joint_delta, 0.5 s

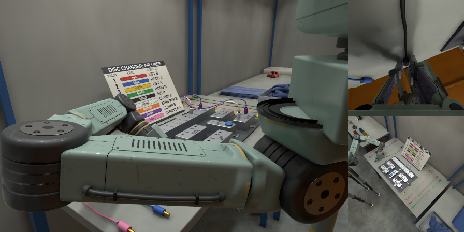R joints -28 100 93 112 37 101 -44, 452 -173 23, -72 19 -66, -52 -79 34, 15. Torso joints 604. Base. Camera 339 345 362, 22 -93 -31, -97 -22 -2

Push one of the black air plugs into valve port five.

R477526460510477511495485 B500500500
